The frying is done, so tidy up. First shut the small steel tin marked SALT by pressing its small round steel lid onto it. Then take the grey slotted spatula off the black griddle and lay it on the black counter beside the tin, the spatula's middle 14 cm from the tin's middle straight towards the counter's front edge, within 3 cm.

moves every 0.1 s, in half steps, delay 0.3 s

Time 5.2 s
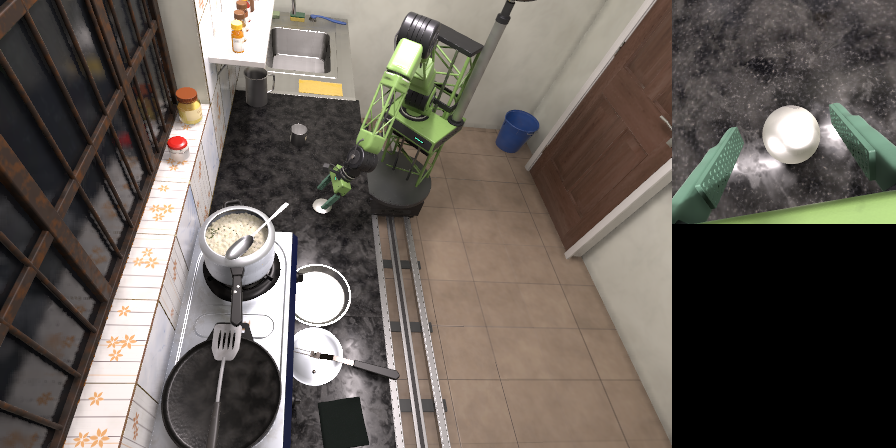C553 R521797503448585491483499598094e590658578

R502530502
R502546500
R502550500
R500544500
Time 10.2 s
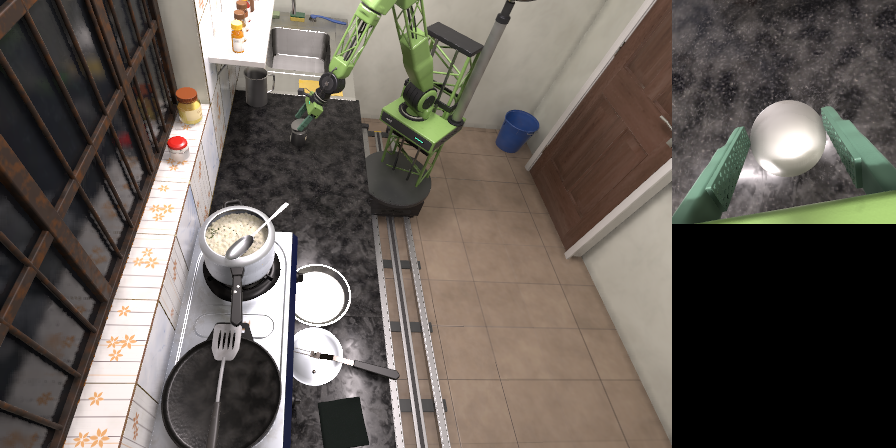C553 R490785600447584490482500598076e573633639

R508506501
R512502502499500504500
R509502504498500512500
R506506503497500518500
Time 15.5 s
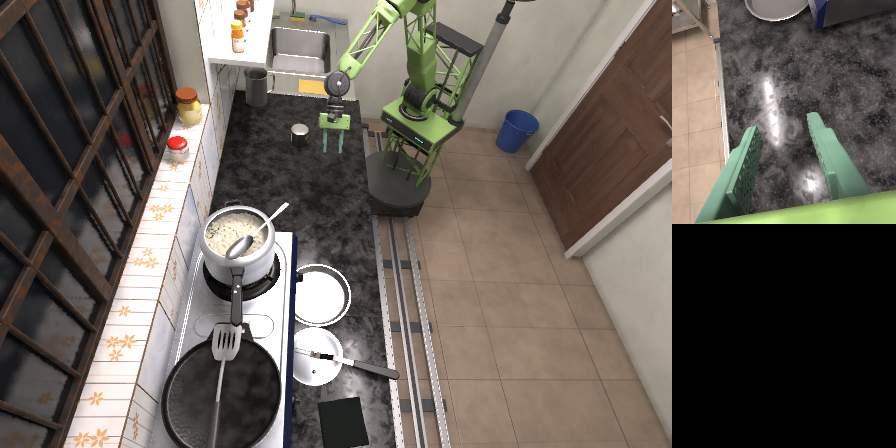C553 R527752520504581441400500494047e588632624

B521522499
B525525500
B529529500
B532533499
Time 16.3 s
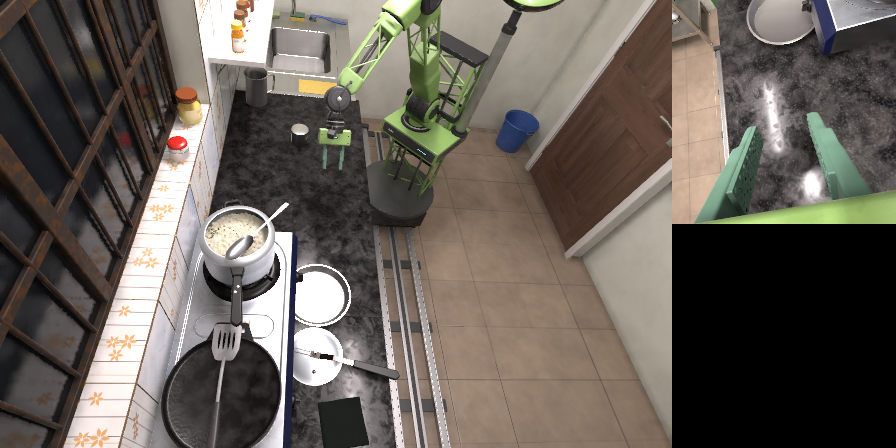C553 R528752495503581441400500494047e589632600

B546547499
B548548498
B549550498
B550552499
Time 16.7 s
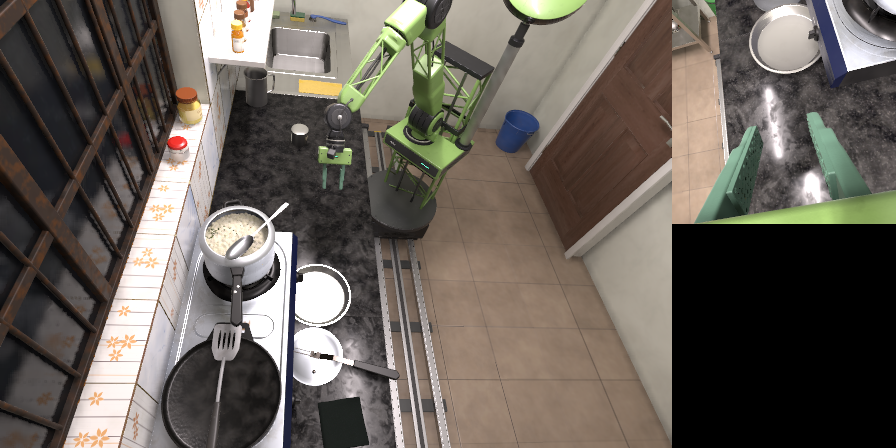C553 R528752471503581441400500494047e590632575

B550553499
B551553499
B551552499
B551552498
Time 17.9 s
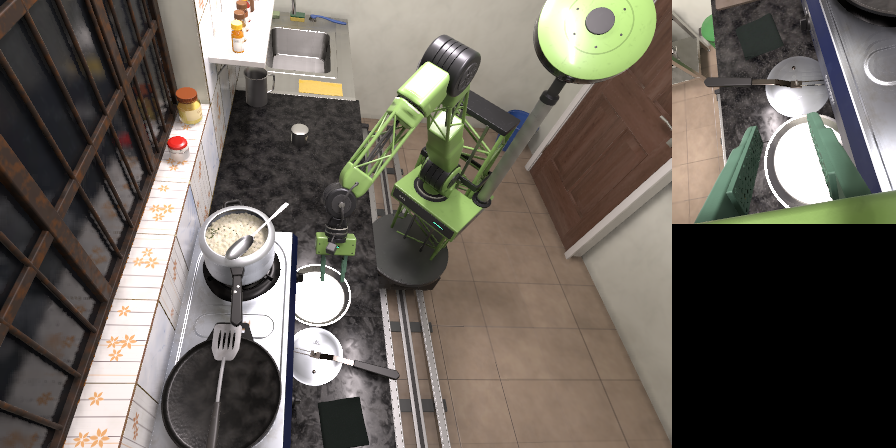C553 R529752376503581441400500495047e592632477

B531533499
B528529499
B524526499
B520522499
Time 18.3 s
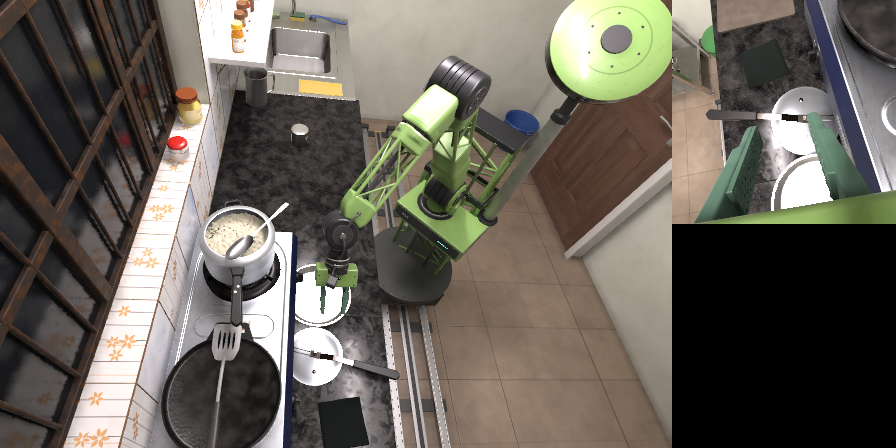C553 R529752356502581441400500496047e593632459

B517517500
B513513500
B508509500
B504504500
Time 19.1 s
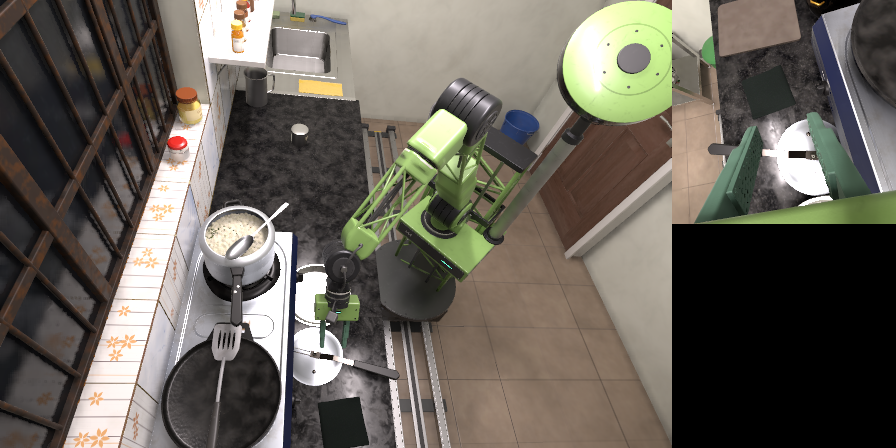C553 R530752335502581441400500496047e593632438

hold
R478502488
R452502475
R424506459
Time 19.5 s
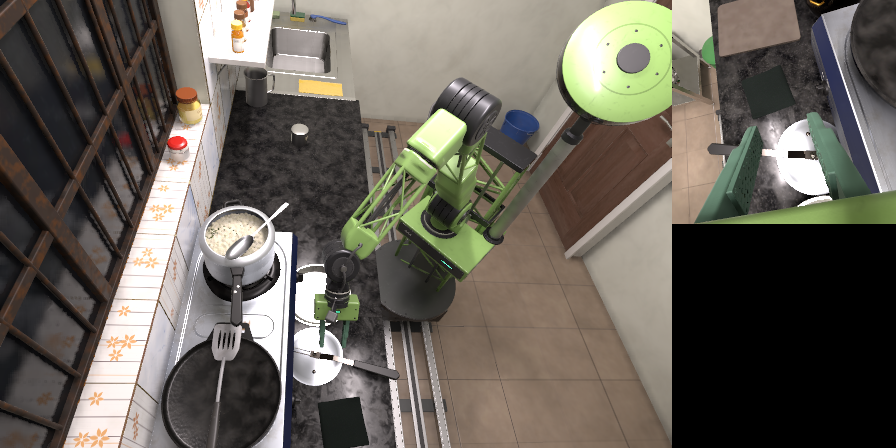C553 R530752335502581441400500496047e593632438

R410504451
R393506441
R389506441
R389506439
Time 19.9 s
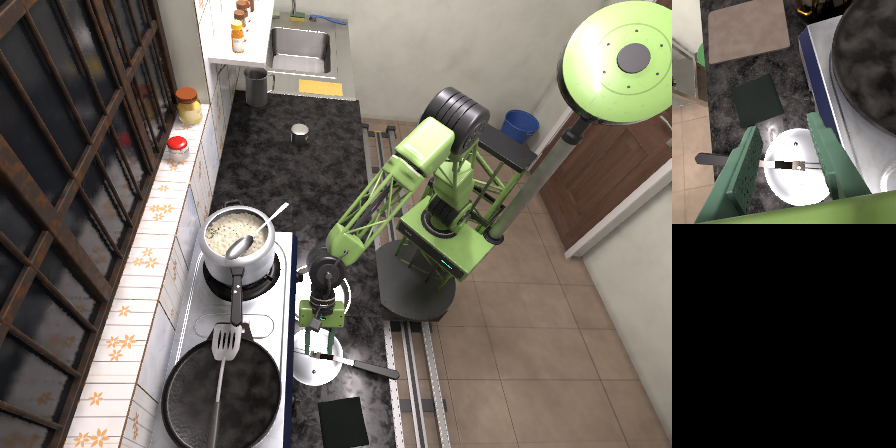C553 R518752328502581441400500496047e587636434

R387506438
R385506438
R387506440
R393508439
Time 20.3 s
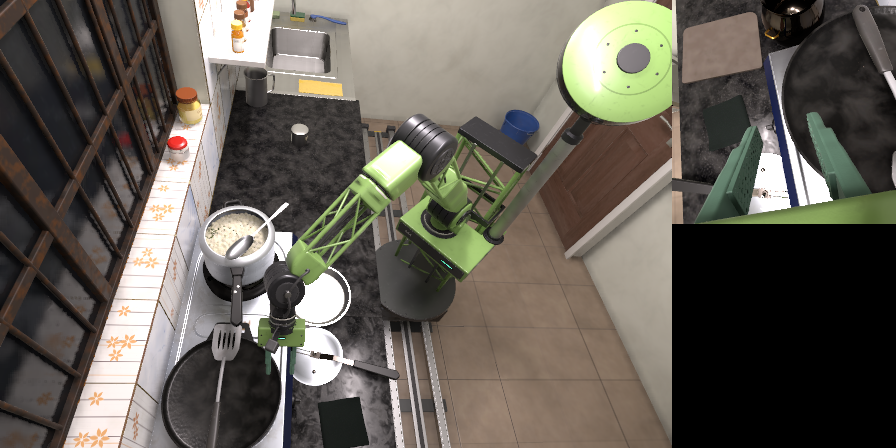C553 R491754314503581442400500496047e567653421

R400508445
R419508454
R441506469
R469502482
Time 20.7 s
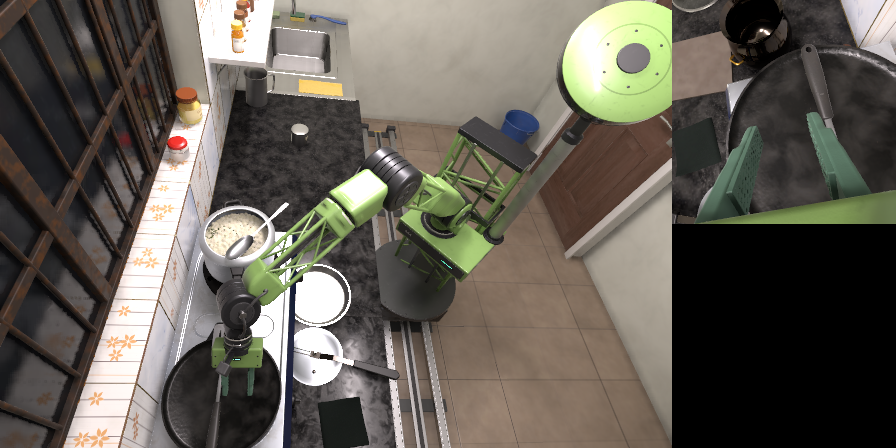C553 R470755303503581442400500496047e554667413

hold
hold
hold
R500500500
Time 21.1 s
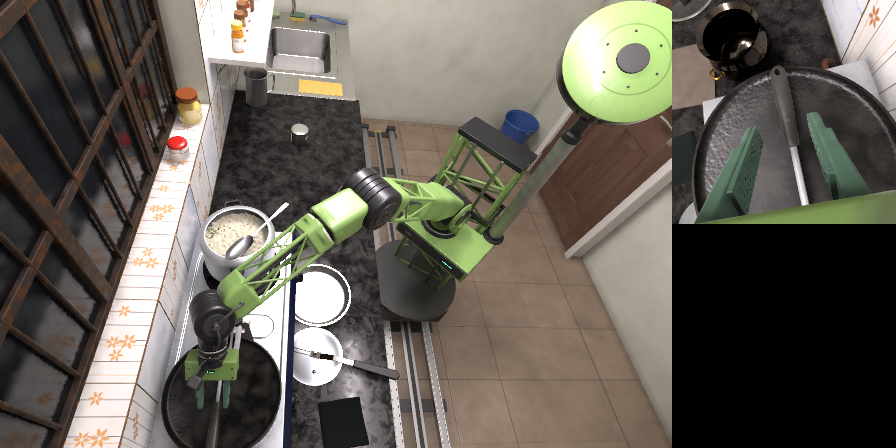C553 R459757297503581442400500496047e544681407

hold
hold
R502500500
hold
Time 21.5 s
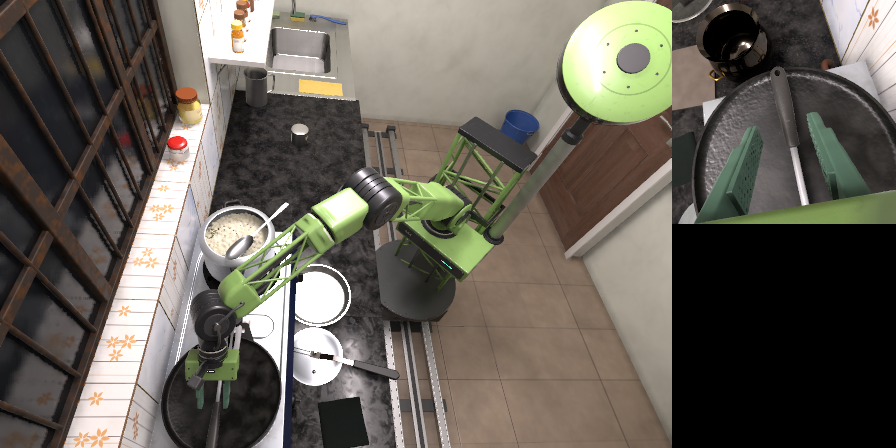C553 R460757297502581441400500496047e544681407

hold
hold
R498518498500500500496
R499538496500500500495
R499556494
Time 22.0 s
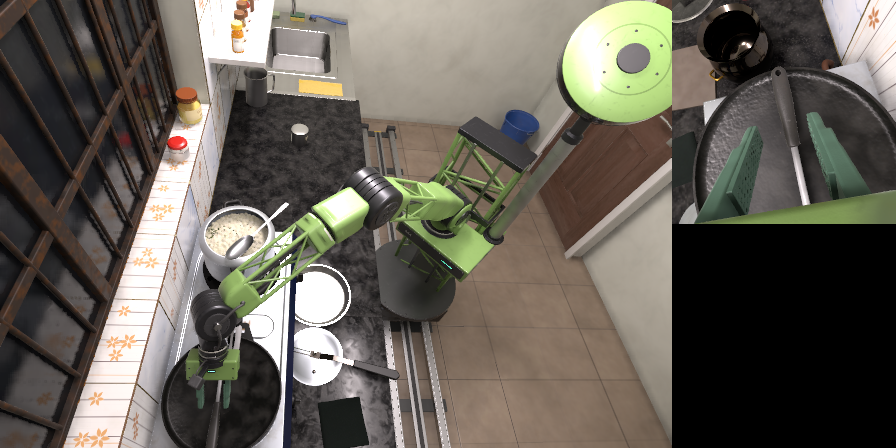C553 R460756297502581441400500496047e545681407

R501558494
R500552498
R498538500
R500520500
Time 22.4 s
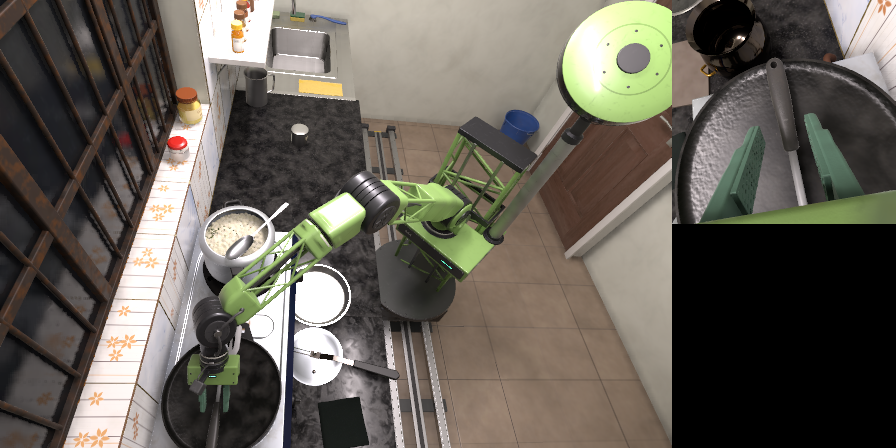C553 R460767296502581441400500496042e543684405

R500510500
R500504500
hold
R500500500500500500460
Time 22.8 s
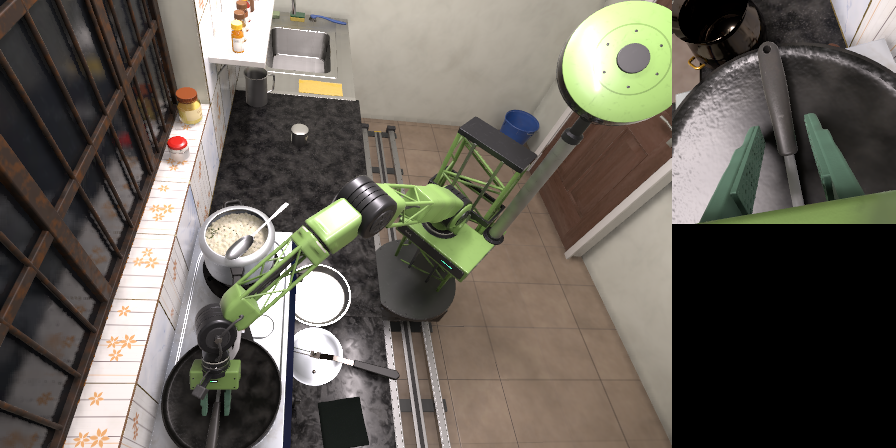C553 R460772296502581441400500496042e542686404

R500498500500500500460
R500500500500500500460
hold
hold
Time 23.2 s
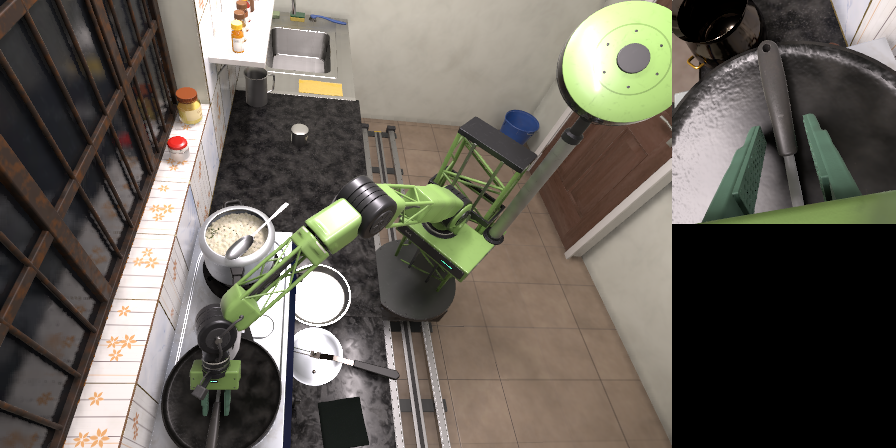C553 R460773296502581441400500496035e542686404

hold
hold
hold
hold
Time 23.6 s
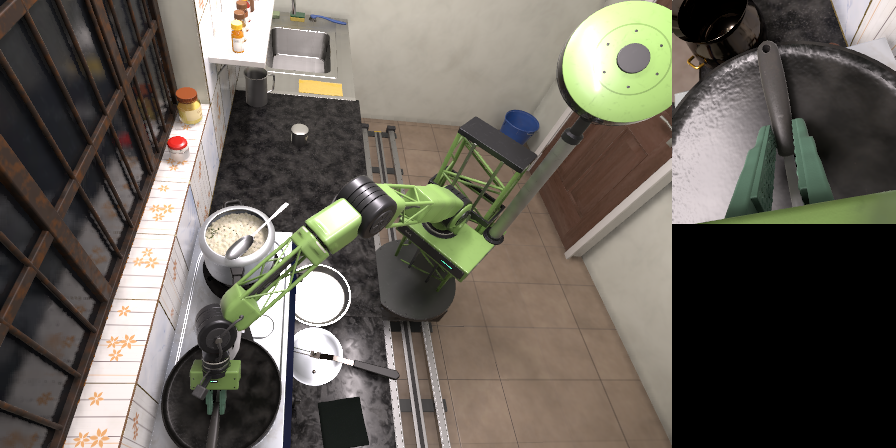C553 R460773296502581441400500496018e542686404

hold
R500502500
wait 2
R506480499
R516460501
R547452509
R574464516
R598474522
R608488530
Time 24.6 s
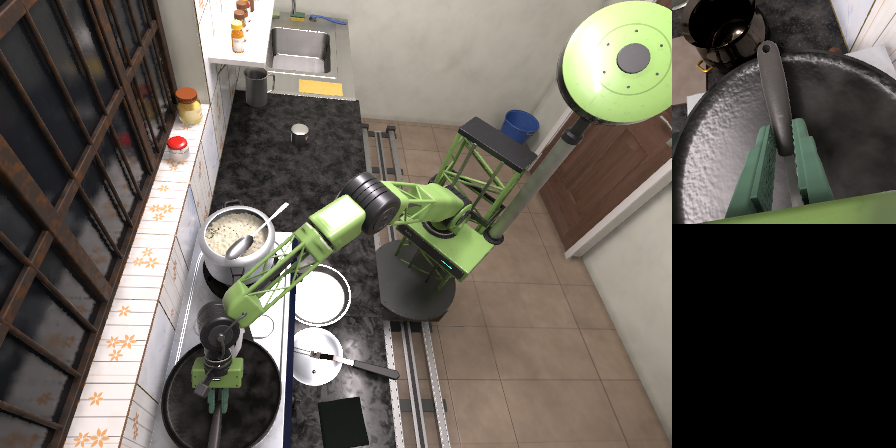C553 R462767296502581441400500496018e544683405

R610496541
R607496550
R601498560
R598500565
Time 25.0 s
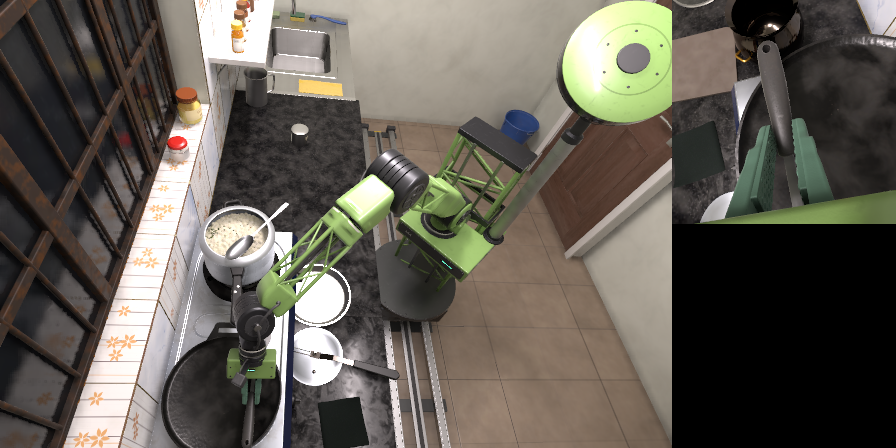C553 R484763302502580441400499496018e557667410

R594500573
R592500574
R586500571
R577500565
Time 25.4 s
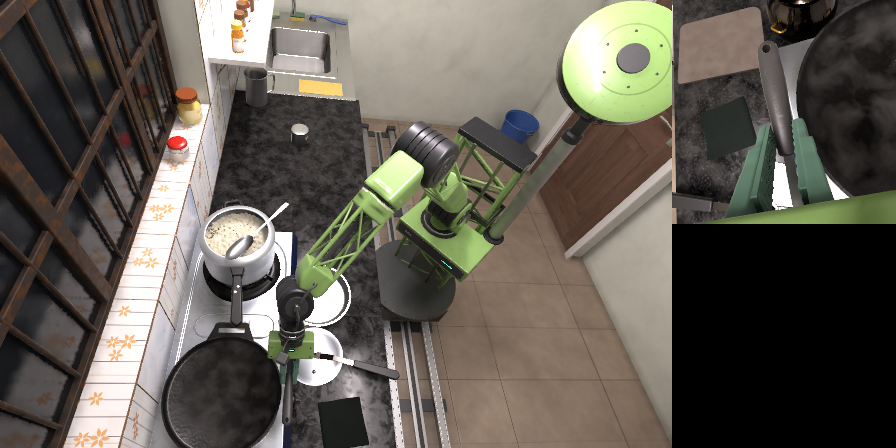C553 R505763315502580441400499496018e572651419

R561500552
R544500537
R523500519
hold
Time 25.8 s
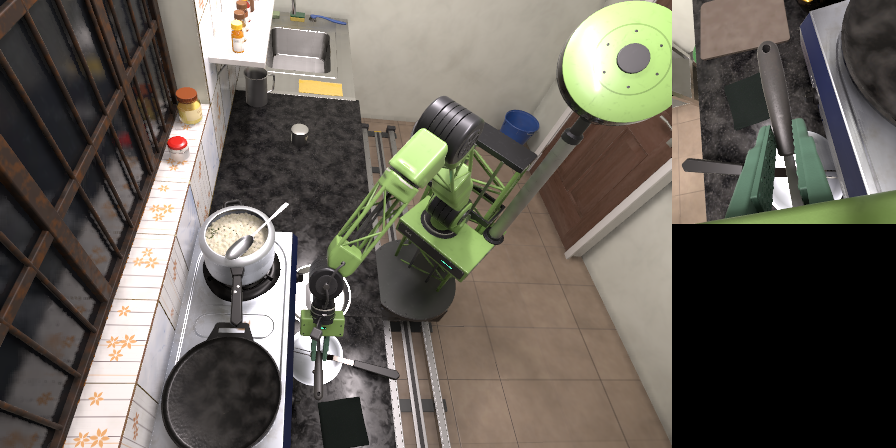C553 R525763331502581441400499496018e586637431

R500500500
hold
hold
R500500500 B498498500
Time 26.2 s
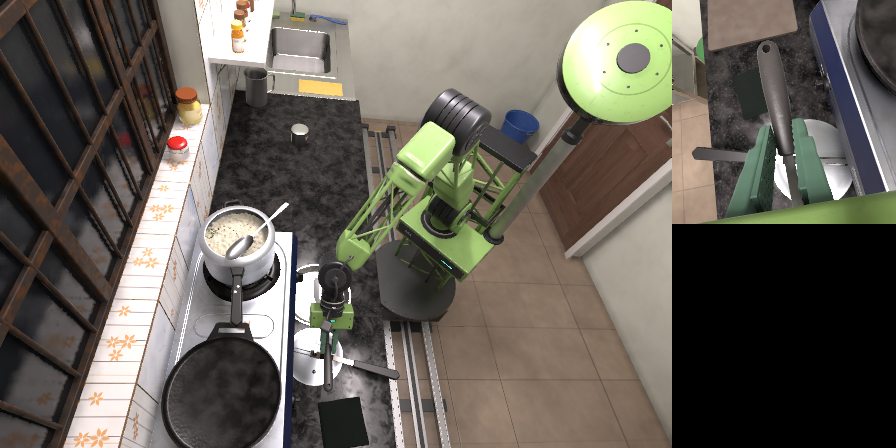C553 R528763333502581441400500496018e588636433

B495495500
B491491500
B488487500
B485484500
B481481500
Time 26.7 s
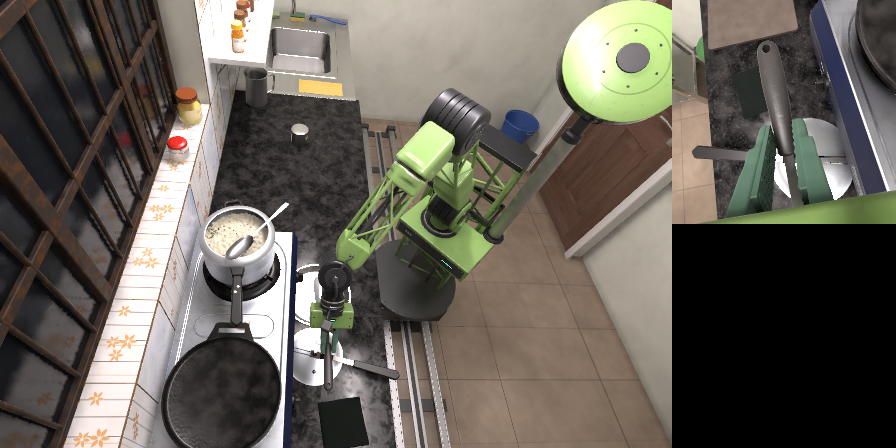C553 R528763335502581441400500496018e588636436

B478477501
B475473501
B472471500
B470468500
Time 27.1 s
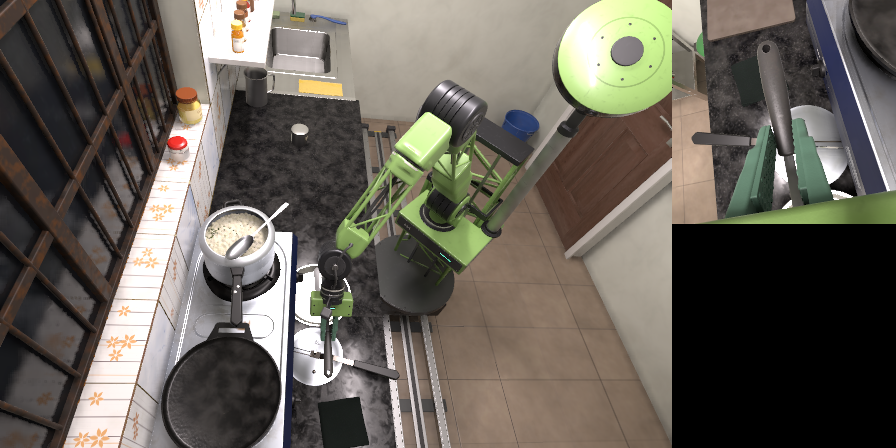C553 R528763344502581441400500496018e588636443

B467464501
B464462501
B461460501
R500500500 B459457500
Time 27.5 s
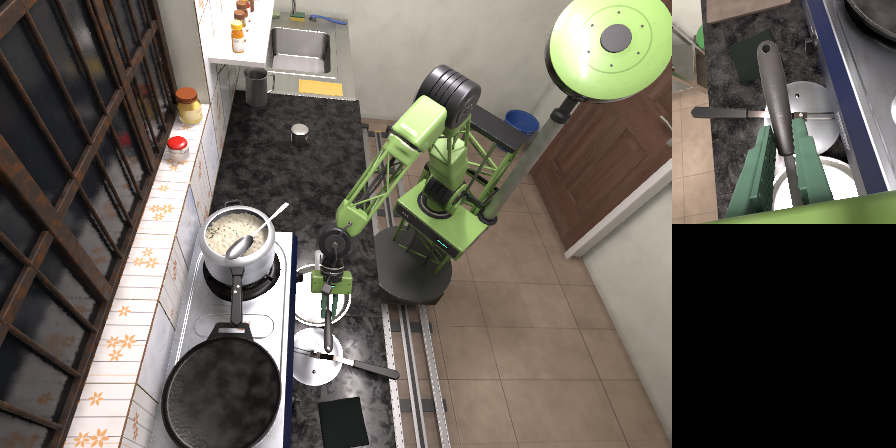C553 R527763361502581441400500496018e587636460

B458454500
B456453501
B454452501
B452450501
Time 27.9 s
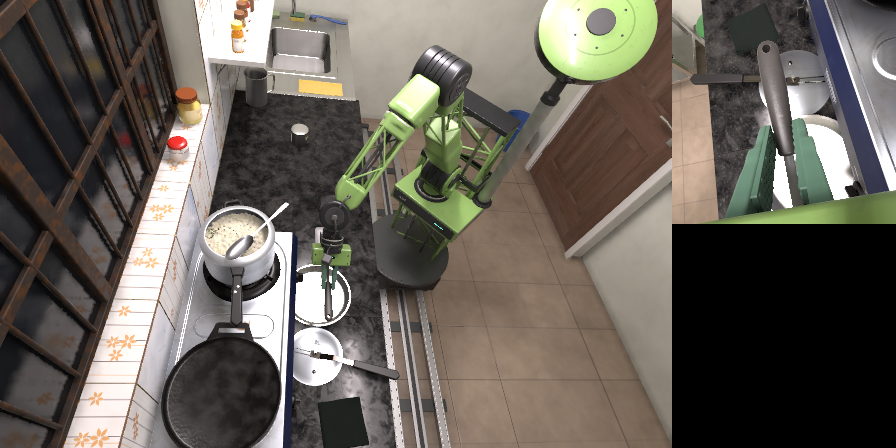C553 R527763384502581441400500496018e586636484

B451448501
B450447501
B449447501
B448446501
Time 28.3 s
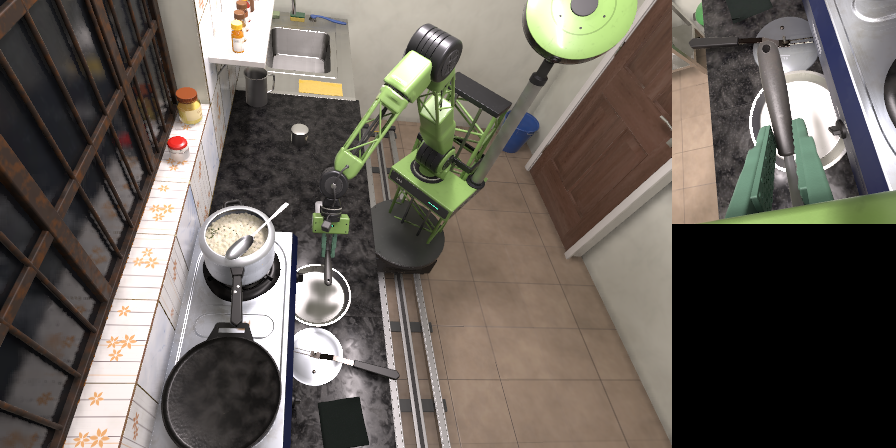C553 R526763417503581441400500495018e585636521

B448446500
B448446500
B449446501
B449446501
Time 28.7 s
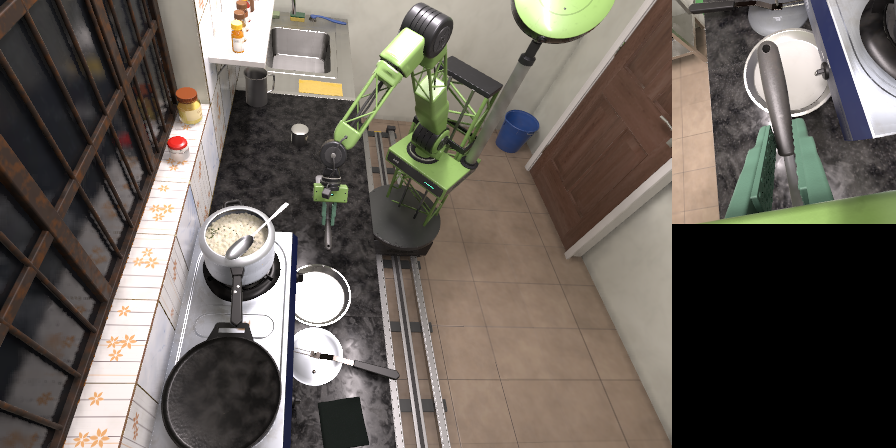C553 R525763449503581441400500495018e584636553

B449448501
B450449501
B452449501
B452450501
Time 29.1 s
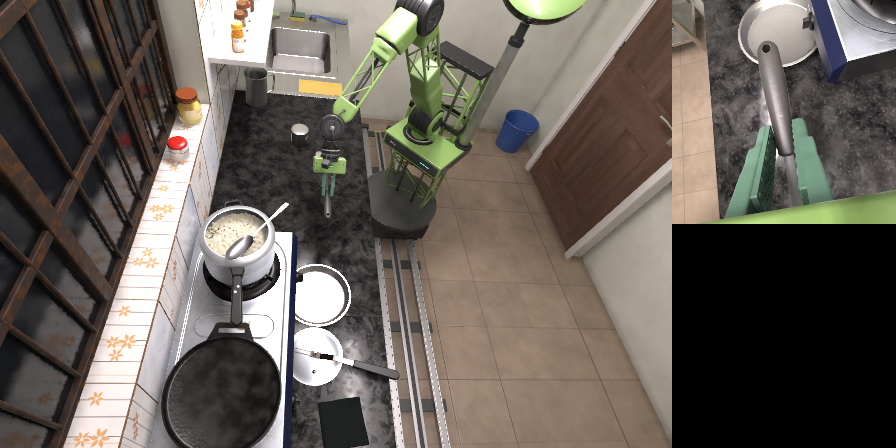C553 R524763477503581441400500495018e583636577

B453452501
B456454500
B458457500
B460459501
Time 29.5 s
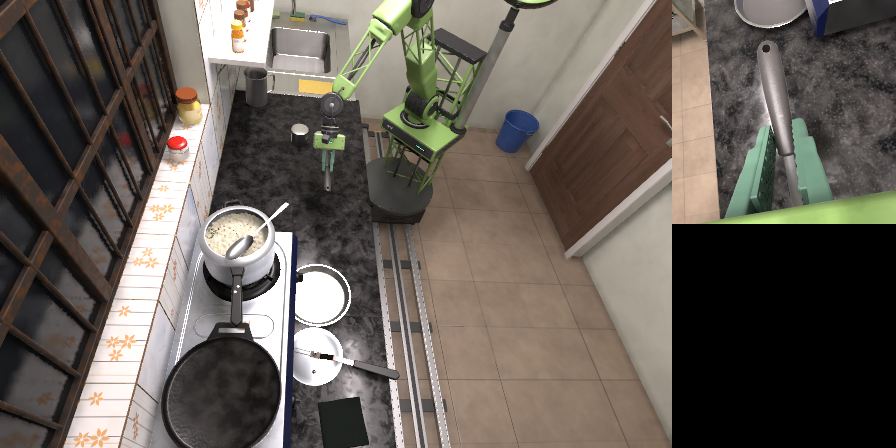C553 R524763511503581441400500494018e582636615

B462461501
B464463500
B467466500
B470469501
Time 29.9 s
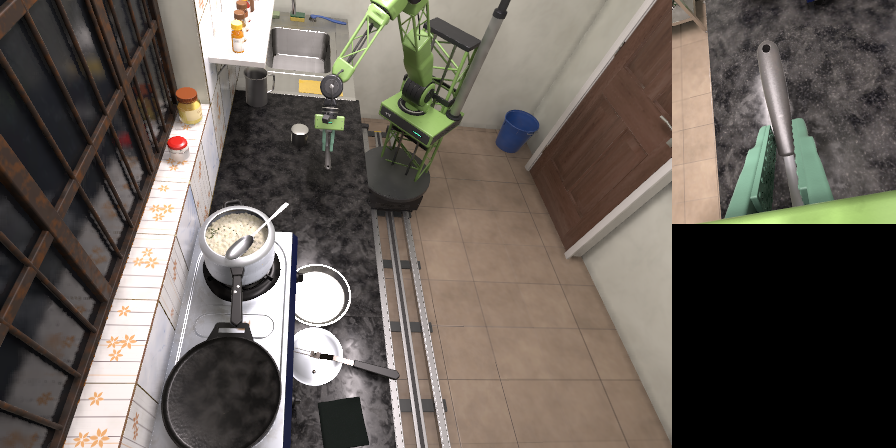C553 R523763534503581441400500494018e582636635

B474472501
B476476500
B479479500
B483482501
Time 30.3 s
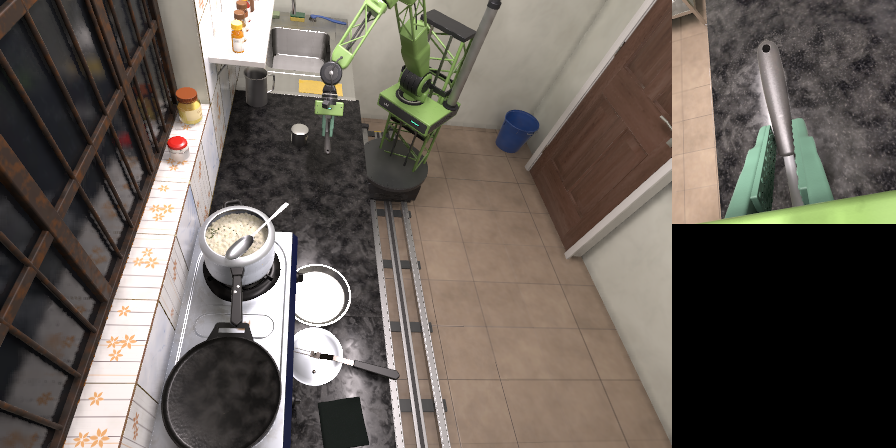C553 R523763555503581441400500494018e581636656

B486486500
B490489500
B493492500
hold
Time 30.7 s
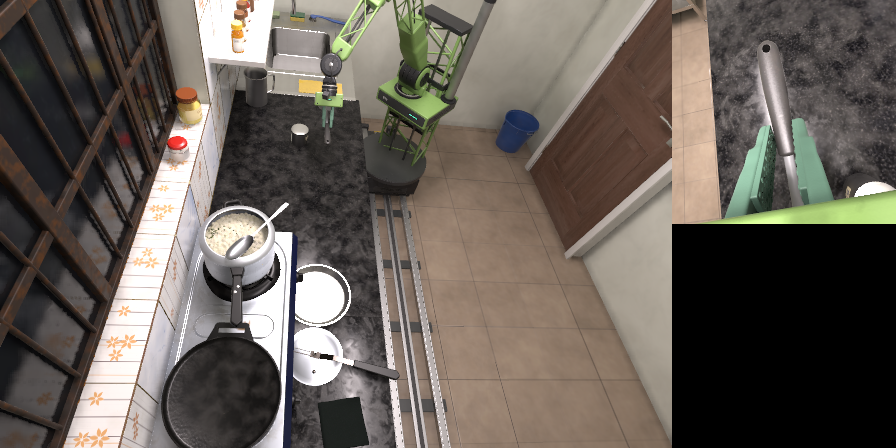C553 R522763568503581441400500494018e580636669

hold
hold
hold
hold
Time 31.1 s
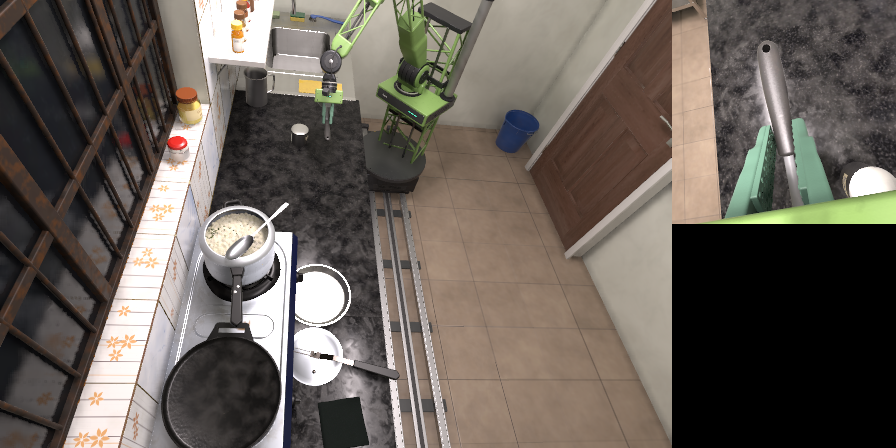C553 R522763573503581441400500494018e580636673

hold
R505518507
R507540516
R512566523
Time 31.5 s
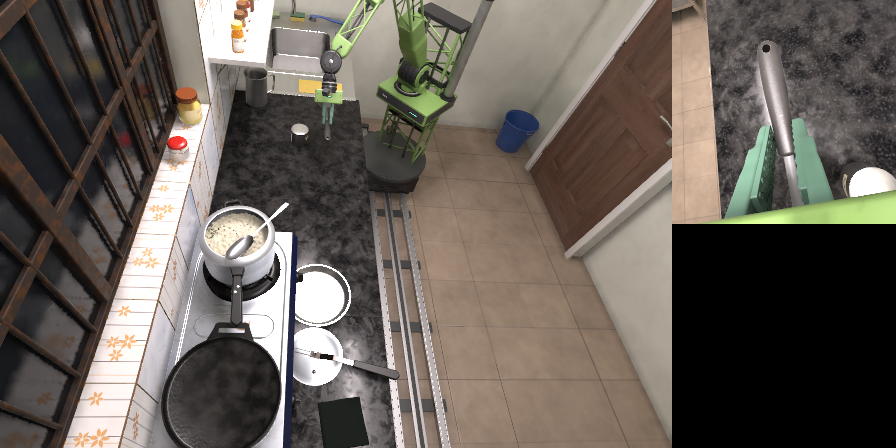C553 R522763573503581441400500494018e580636673

R517584530500502500500
R518598534
R518602534502502500500
R515606529
